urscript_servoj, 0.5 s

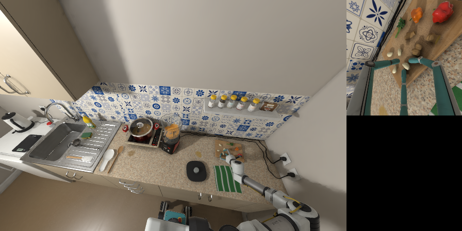R joints 75 70 -121 100 1 -24 -84, 641 -408 934, 71 4 -71, -70 -5 -71, 32, tips 0 -22 200, 20 10 199, -20 10 199. Torso joints 507. Base. Camera 52 2 2033, 67 11 -73, 16 -99 -1
servoj([1.3171, 1.2302, -2.1110, 1.7435, 0.0193, -0.4263, -1.4660])
rq_move(209)
set_thumb([0.000, -0.022, 0.200])
set_index([0.020, 0.010, 0.199])
set_middle([-0.020, 0.010, 0.199])
set_torso([0.507])
set_base([0.000, 0.000, 0.0000])

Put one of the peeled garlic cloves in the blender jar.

servoj([1.2969, 1.2207, -2.1018, 1.7254, 0.0029, -0.4201, -1.4498])
rq_move(255)
set_thumb([0.000, -0.010, 0.197])
set_index([0.005, 0.003, 0.196])
set_middle([-0.005, 0.003, 0.196])
